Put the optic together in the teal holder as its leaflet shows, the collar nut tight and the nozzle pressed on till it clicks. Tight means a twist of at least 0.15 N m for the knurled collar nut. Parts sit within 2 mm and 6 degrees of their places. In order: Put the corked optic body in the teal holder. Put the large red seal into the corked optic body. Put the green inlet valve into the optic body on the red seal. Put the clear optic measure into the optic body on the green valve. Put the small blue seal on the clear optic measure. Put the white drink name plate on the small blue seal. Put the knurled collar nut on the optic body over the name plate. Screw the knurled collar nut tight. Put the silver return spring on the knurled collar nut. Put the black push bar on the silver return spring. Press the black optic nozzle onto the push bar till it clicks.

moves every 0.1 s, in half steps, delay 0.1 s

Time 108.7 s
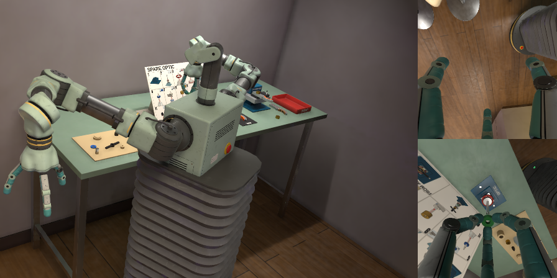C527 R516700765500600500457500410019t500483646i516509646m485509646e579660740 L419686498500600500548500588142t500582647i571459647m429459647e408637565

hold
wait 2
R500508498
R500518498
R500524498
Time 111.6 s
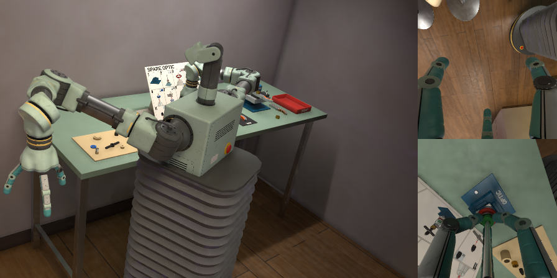C527 R515729765500600500457500409023t500481647i517510646m483510647e581665739 L419686498500600500548500588142t500582647i571459647m429459647e408637565

Rt500494500i504502500m496503500
Ri503502500m497502500
hold
hold
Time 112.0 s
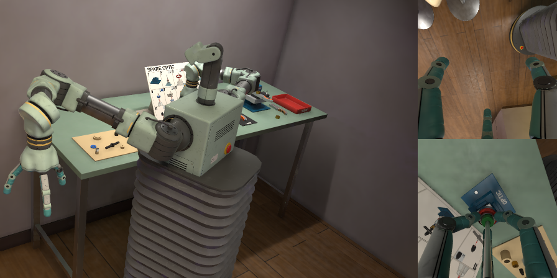C527 R516730765500600500457500410033t500475647i521512646m479512647e581665739 L419686498500600500548500588142t500582647i571459647m429459647e408637565

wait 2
R500478498t500492500i507504500m493504500
R500456498t500491500i508505500m492504500
R500422498
R500396498i503502500
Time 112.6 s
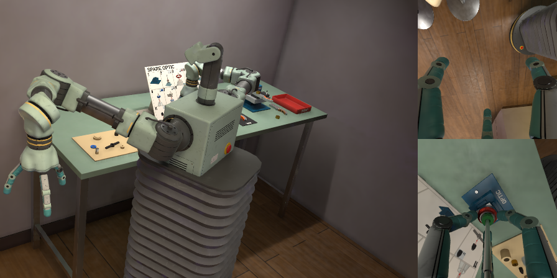C527 R515726765500600500457500410047t500468647i527516646m473516647e581665739 L419686498500600500548500588142t500582647i571459647m429459647e408637565

R500376498
R497370494
R474392476
R448426454500498500500
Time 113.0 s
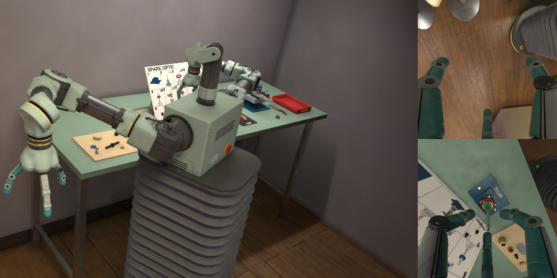C527 R515708765500600500457500410051t500466647i529517646m471517647e579661740 L419686498500600500548500588142t500582647i571459647m429459647e408637565

R421470433500496500500
R408504422
R400526418498496500500e424478518
R399534415498496500500e416480517
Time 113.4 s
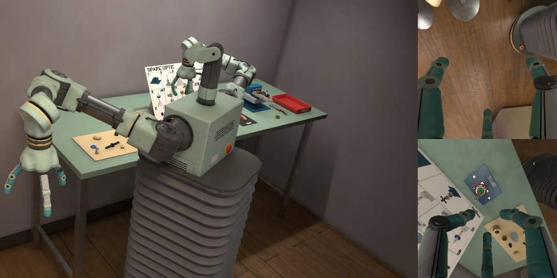C527 R503703755500600501459501409052t500466647i529517646m471517647e569658743 L419686498500600500548500588142t500582647i571459647m429459647e408637565

R399536413498494500500e406488516
R399536413e403494514
R399538413500494502500
R399538413
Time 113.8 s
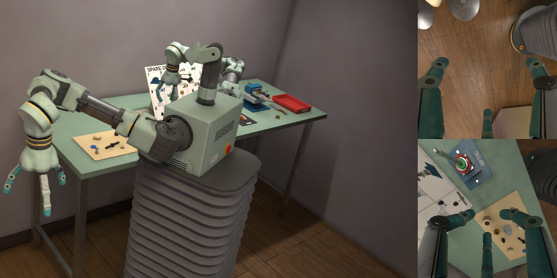C527 R486709742501600500461500408052t500466647i529517646m471517647e554656745 L419686498500600500548500588142t500582647i571459647m429459647e408637565

R399538413500496502500
R399538413500496502500
R401544416500496502500
R404552420500494502500
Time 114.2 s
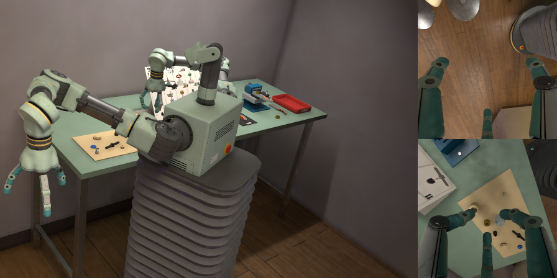C527 R470715728500600500464501407052t500466647i529517646m471517647e536658745 L419686497500600500548500588142t500582647i571459647m429459647e408637565

R419568431
R440580447500494502500
R465578467
R483564483
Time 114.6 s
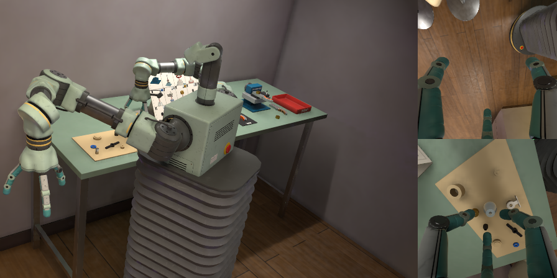C527 R457727718500600500466501406052t500466647i529517646m471517647e522664742 L419686497500600500548500588142t500582647i571459647m429459647e408637565

R495540494
hold
hold
hold
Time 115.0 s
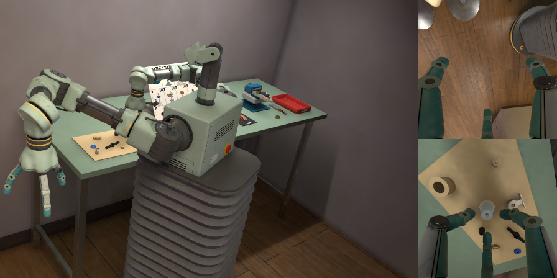C527 R455733717500600500467500406052t500466647i529517646m471517647e521667742 L419686497500600500548500588142t500582647i571459647m429459647e408637565

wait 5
R504498500
hold
hold
R502498500
hold
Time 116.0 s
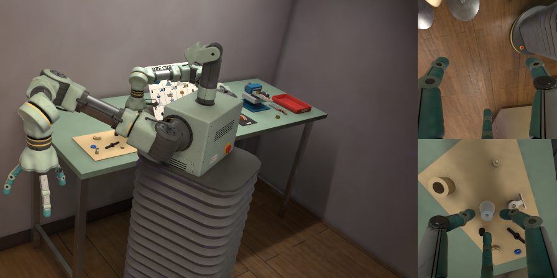C527 R456734717500600500467500406052t500466647i529517646m471517647e521667742 L419686497500600500548500588142t500582647i571459647m429459647e408637565

hold
R504514500
R504532500
R506548500
R504554500
R504550500
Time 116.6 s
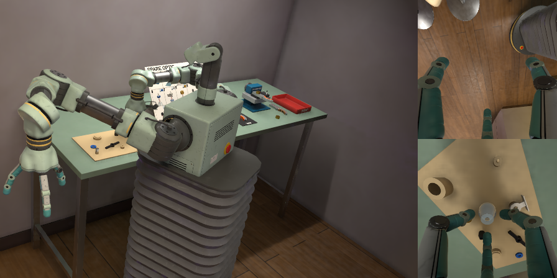C527 R456739717500600500467500406052t500466647i529517646m471517647e521671742 L419686497500600500548500588142t500582647i571459647m429459647e408637565

R504540500
R502524500500500500500
R502512500
hold
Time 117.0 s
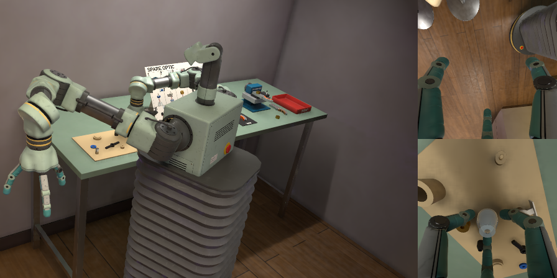C527 R456745717500600500467500406052t500466647i529517646m471517647e521674742 L419686497500600500548500588142t500582647i571459647m429459647e408637565

hold
hold
hold
Rt500505500i496498500m505498500
hold
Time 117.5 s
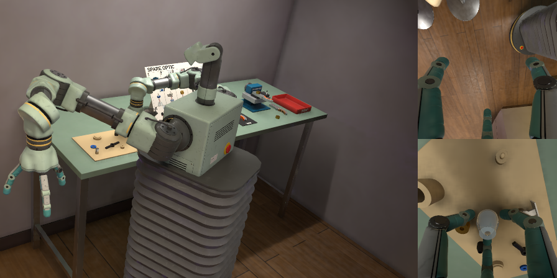C527 R456746717500600500467500406051t500466647i529517646m471517647e521674742 L419686497500600500548500588142t500582647i571459647m429459647e408637565

Rt500505500i496498500m505498500
Rt500505500i496497500m505497500
Rt500505500i496497500m504497500
Rt500505500i496497500m504497500
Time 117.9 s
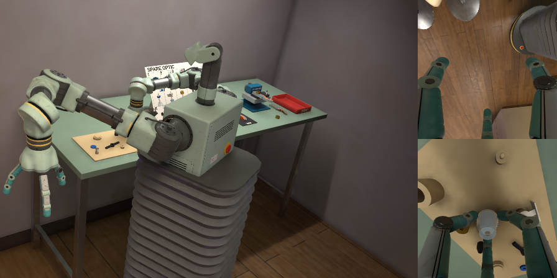C527 R456746717500600500467500406038t500473647i524514647m477514647e521674742 L419686497500600500548500588142t500582647i571459647m429459647e408637565

Rt500502499i498499499m502498499
Rt500505498i494497497m507496497
Rt500507497i491495496m509495496
hold
hold
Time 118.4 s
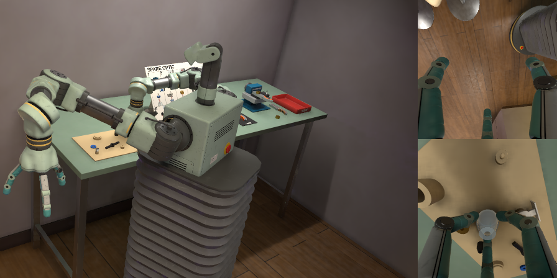C527 R456746717500600500467500406036t500474646i523513646m478513647e521674742 L419686497500600500548500588142t500582647i571459647m429459647e408637565

Rt500506498
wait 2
R502486500
R502474500
R504454500
R506438502
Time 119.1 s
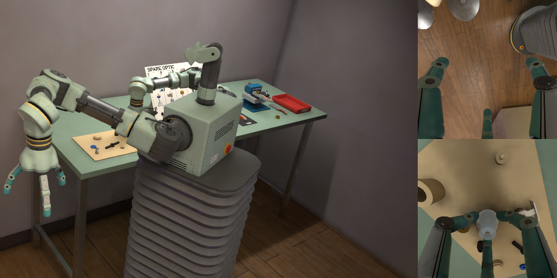C527 R456744717500600500467500406036t500474646i523513646m478513647e521672742 L419686497500600500548500588142t500582647i571459647m429459647e408637565

R517414511
R530398523
R551394538
R568402552e575444514
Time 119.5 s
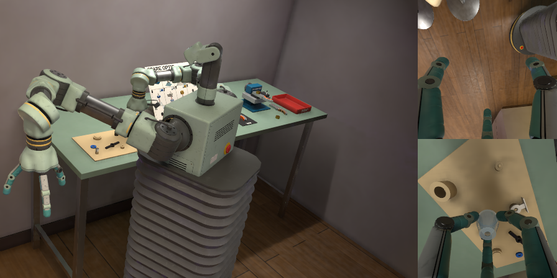C527 R459731719500600500467500406036t500474646i523513646m478513646e527665743 L419686497500600500548500588142t500582647i571459647m429459647e408637565

R583414563e587448511
R591424570e598462510
R596434572e598470504
R598434574
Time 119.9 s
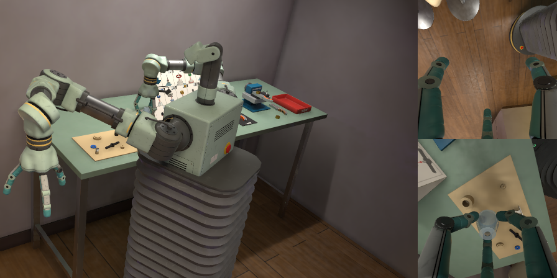C527 R471717729499600500467500406036t500474646i523513646m478513646e543658745 L419686497500600500548500588142t500582647i571459647m429459647e408637565

R598438574
R598436574
R598436574
R598440576
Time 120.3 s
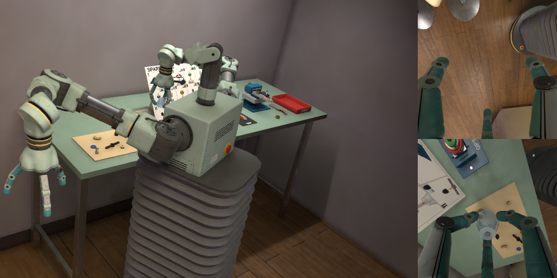C527 R486707742499600500467500406036t500474646i523513646m478513646e559655744 L419686497500600500548500588142t500582647i571459647m429459647e408637565

R600450579500500498500
R602464579
R602482577
R596498572
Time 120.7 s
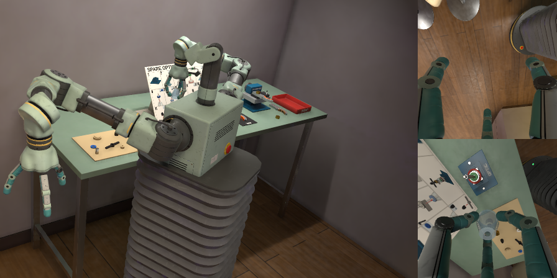C527 R502700755500600500467500406036t500474646i523513646m478513646e572657742 L419686497500600500548500588142t500582647i571459647m429459647e408637565

R579506559
R559506543
R534504525
R517500511
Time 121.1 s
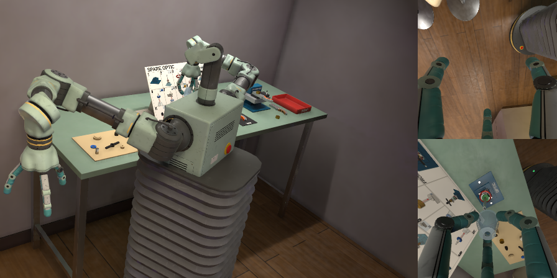C527 R514701764500600500467500406036t500474646i523513646m478513646e578660740 L419686498500600500548500588142t500582647i571459647m429459647e408637565

hold
hold
hold
hold
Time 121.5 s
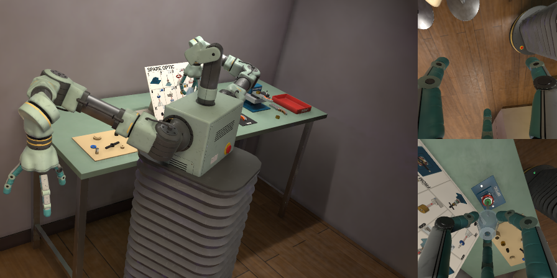C527 R516701765500600500467500406036t500474646i523513646m478513646e579660740 L419686498500600500548500588142t500582647i571459647m429459647e408637565

hold
R500496496
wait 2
R500516496
R500538496
R500558496
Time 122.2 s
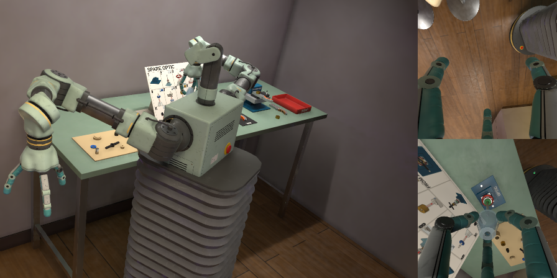C527 R515702765500600500467500406036t500474646i523513646m478513646e579661740 L419686498500600500548500588142t500582647i571459647m429459647e408637565

R500564494
R500554496
R500542496
R500530498
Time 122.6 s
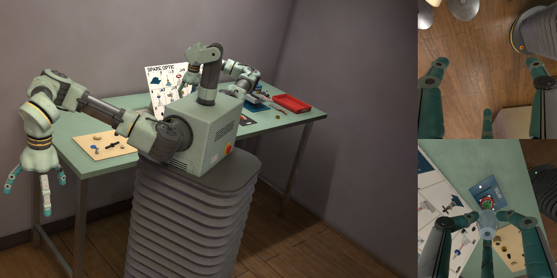C527 R515712765500600500467500406036t500474646i523513646m478513646e580663739 L419686498500600500548500588142t500582647i571459647m429459647e408637565

R502528498
R502534498
R502544496
R502556498
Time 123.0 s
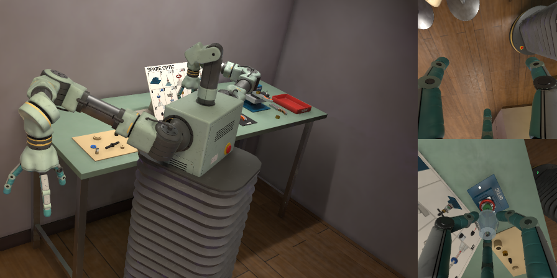C527 R515718765500600500467500406036t500474646i523513646m478513646e581664739 L419686498500600500548500588142t500582647i571459647m429459647e408637565

R502564498
R502558498
R502546498
R500526496
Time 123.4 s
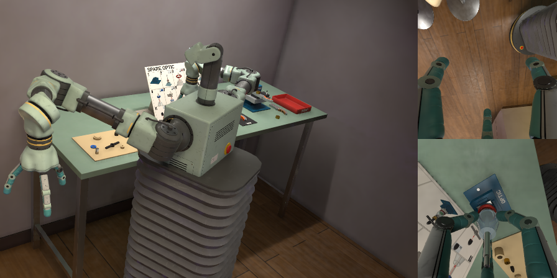C527 R515727765500600500467500406036t500474646i523513646m478513646e581665739 L419686498500600500548500588142t500582647i571459647m429459647e408637565

hold
Ri493496498m509497497
hold
R502498498
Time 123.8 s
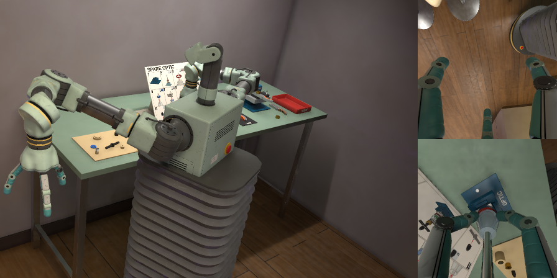C527 R515730764500600500467500406036t500474646i524513646m478513646e581666739 L419686498500600500548500588142t500582647i571459647m429459647e408637565

hold
Rm507496497
Rt500497502i499500501m500500501
Rt500481505i516510505m483510505
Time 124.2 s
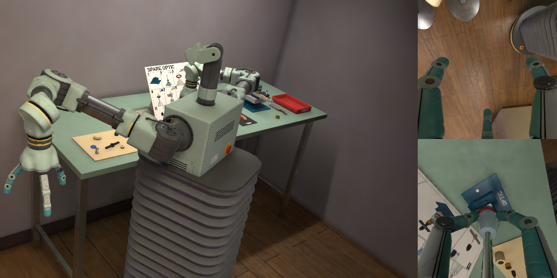C527 R515730765500600500467500406037t500474647i524513647m478513647e581666739 L419686498500600500548500588142t500582647i571459647m429459647e408637565

Rt500461505i536522503m467519505
Rt500451499i539523500m456524499
Rt500464495i530517496
Rt500481495i518510495m479511494
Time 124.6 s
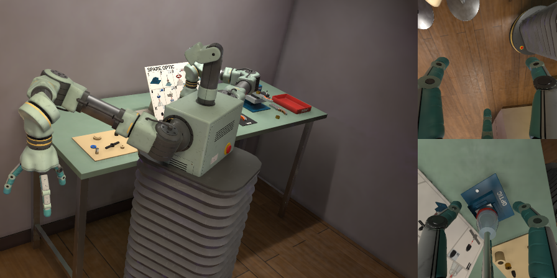C527 R515730764500600500467500406128t500426649i561535650m438536650e581666739 L419686498500600500548500588142t500582647i571459647m429459647e408637565

Rt500492497
hold
Rm498501500
Rt500498500i501501500m499501500
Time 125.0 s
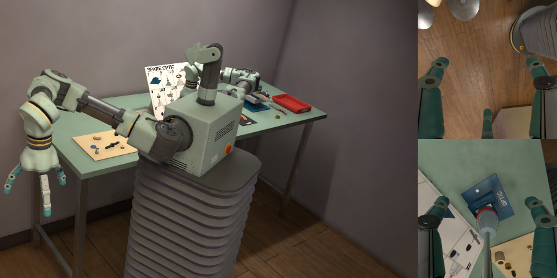C527 R515730764500600500467500406142t500418646i570540647m429541646e581666739 L419686498500600500548500588142t500582647i571459647m429459647e408637565

R500494498t500506500i496498500m505498500
R500476498t500513500i489494500m511494500
R500452498m510494500
R500418498t500510500i491494500m510494500
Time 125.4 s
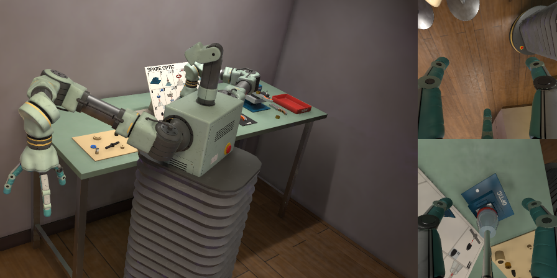C527 R515728765500600500467500406126t500429647i561535647m438536647e581665739 L419686498500600500548500588142t500582647i571459647m429459647e408637565

R502390498t500507500i490494500m510494500
R500370496i490494500m510494500
R495366492t500505500i490495500m510494500e476466504
R470392469t500506500i490494500m510494500
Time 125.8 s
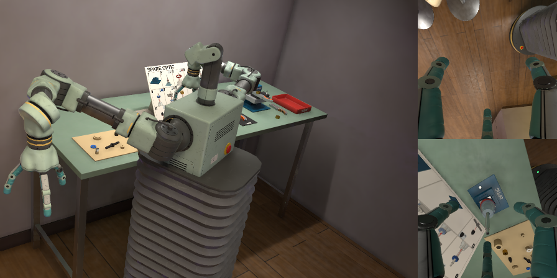C527 R515709764500600500467500406104t500436647i550529647m450529647e580663740 L419686498500600500548500588142t500582647i571459647m429459647e408637565

R442428447t500508500i490494500m510494500
R418472425t500509500i490494499m510494499
R403504412t500509500i490494495m510494495
R397524407t500509500i490494491m510494491
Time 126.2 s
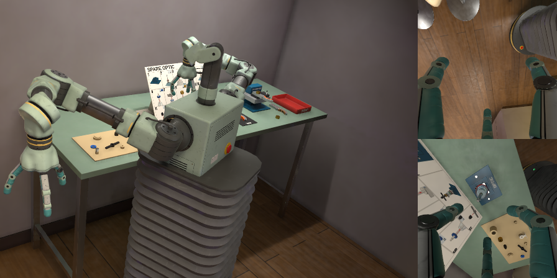C527 R504702755500600501467501406079t500446647i538522645m462522645e572657742 L419686498500600500548500588142t500582647i571459647m429459647e408637565

R395532405t500508500i489494487m511494487
R395534405t500511495i490494490m510494490
R395534405t500512491i491495494m508495494e393488511
R395534405t500512488i497498498m503498498
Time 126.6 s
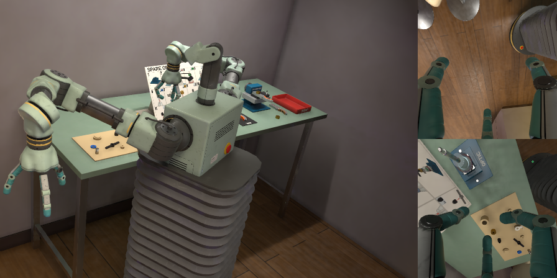C527 R487707740501600501467501406050t500460642i525514633m474514633e556655745 L419686498500600500548500588142t500582647i571459647m429459647e408637565

R396534403t500512490i497499500m503499500
R395534405t500510494m502499500
R393534405t500505500i499499500
R395534405t500497504i495497498m504497498
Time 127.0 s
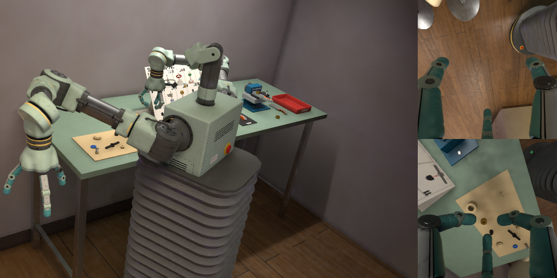C527 R470713726501600501467501406038t500472633i523513633m477513633e537655745 L419686497500600500548500588142t500582647i571459647m429459647e408637565

R395534405t500496501i500499500m501500500
R395534405t500500497
R395534407t500503497i502501501m499501501
R395534407t500503498
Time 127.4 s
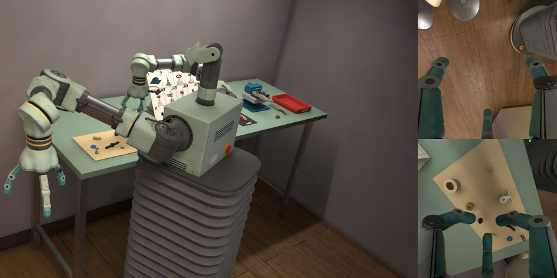C527 R452719711501600500467501406037t500470633i522512633m478513632e516658740 L419686497500600500548500588142t500582647i571459647m429459647e408637565

R395534407t500502500i499500500
R395534405t500503500i500501500m499500500
R397534405
R397538407
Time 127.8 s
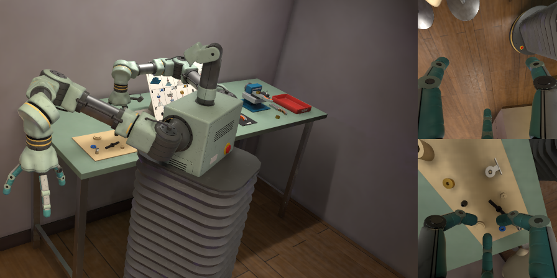C527 R435725696501600500467500406036t500474633i522513633m478513633e496662730 L419686497500600500548500588142t500582647i571459647m429459647e408637565

R401544412
R416564425
R435580440
R461580463
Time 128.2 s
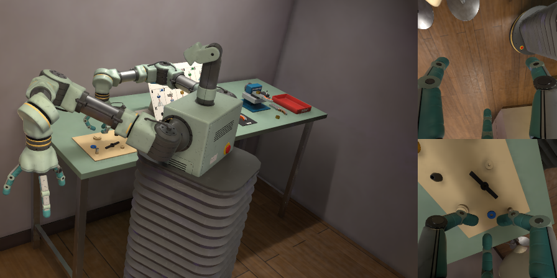C527 R420734683501600500467501406036t500474633i522513633m477513633e481668718 L419686497500600500548500588142t500582647i571459647m429459647e408637565

R480566480
R495540494
R500520498
hold
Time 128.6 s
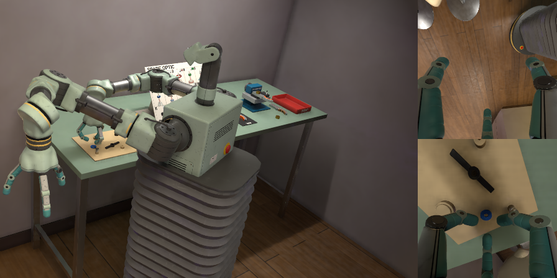C527 R418743680501600500467500406036t500474633i522513633m477513633e479674715 L419686497500600500548500588142t500582647i571459647m429459647e408637565

hold
hold
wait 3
R506498502
hold
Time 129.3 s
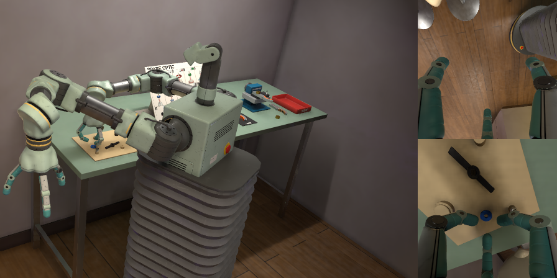C527 R418743680500600500467500406036t500474633i522513633m477513633e479675715 L419686497500600500548500588142t500582647i571459647m429459647e408637565

R504498502
hold
hold
R504512502
R504526504
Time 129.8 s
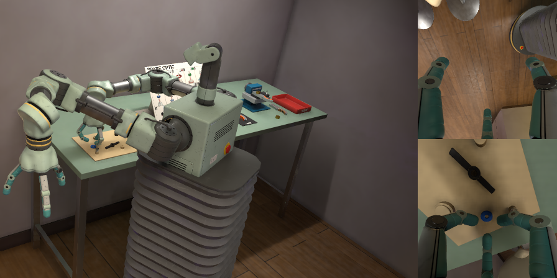C527 R418743681500600500467500406036t500474633i522513633m477513633e479675715 L419686497500600500548500588142t500582647i571459647m429459647e408637565

R504536504
R504534504
R504522502
hold
